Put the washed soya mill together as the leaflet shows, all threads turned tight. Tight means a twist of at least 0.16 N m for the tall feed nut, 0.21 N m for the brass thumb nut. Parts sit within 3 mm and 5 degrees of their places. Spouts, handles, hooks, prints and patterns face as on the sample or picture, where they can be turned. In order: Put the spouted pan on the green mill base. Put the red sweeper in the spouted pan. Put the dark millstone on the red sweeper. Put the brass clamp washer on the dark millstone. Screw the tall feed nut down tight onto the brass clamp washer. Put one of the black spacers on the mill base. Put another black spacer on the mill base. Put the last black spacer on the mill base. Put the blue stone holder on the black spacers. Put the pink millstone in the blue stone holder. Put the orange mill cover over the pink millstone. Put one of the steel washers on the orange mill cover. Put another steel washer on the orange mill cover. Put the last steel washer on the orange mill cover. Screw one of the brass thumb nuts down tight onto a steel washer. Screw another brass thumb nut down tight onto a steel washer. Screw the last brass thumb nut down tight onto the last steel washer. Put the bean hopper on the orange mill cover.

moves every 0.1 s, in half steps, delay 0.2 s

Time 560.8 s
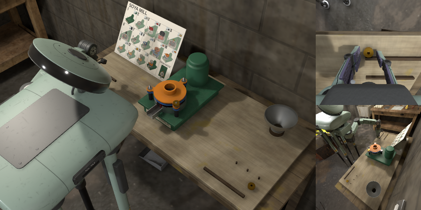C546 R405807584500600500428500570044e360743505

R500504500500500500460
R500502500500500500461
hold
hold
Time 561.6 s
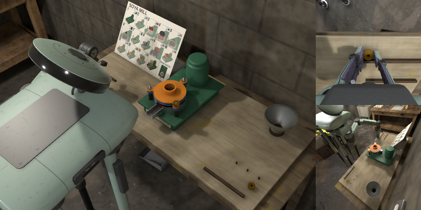C546 R405810584500600500428500570027e360745505

R516446492500486500500
R532436485500472500500
R553440475500454500500
R570452466498438499500
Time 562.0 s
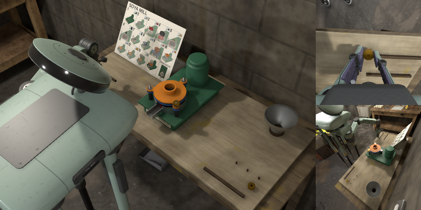C546 R407801583500600501423499564027e361741505

R577460464498432499500e516476512
R578462465498430499500e515488520
R580462464498428499500e517492526
R581458462498428499500e521482525
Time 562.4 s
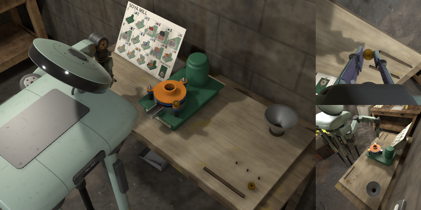C546 R423791575500600501403500523027e364733505

R578460462500428500500e525486530
R578460462499428502500e526496538
R580460464498428499500e532490540
R580460464498428499500e535488540
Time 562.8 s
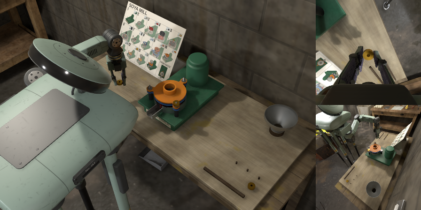C546 R440782567499600501405499469027e369729511

R577462464498428499500e539488541
R578462465500430500500e544494548
R580460464500430500500e550490547
R576464465498432499500e551488542
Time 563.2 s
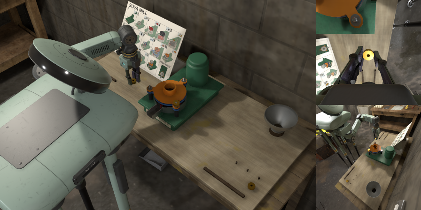C546 R458773559499600500435499424027e376727520

R561474472498442499500e544490535
R545488479500458500500e533492523
R527508488500476500500
R511520496498490499500
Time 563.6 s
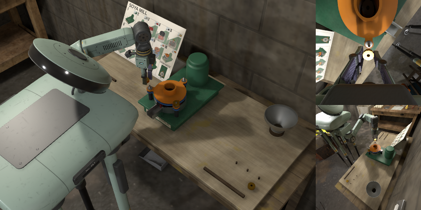C546 R473766552499600499475499403027e387724529

R501516498
hold
R500500500
hold
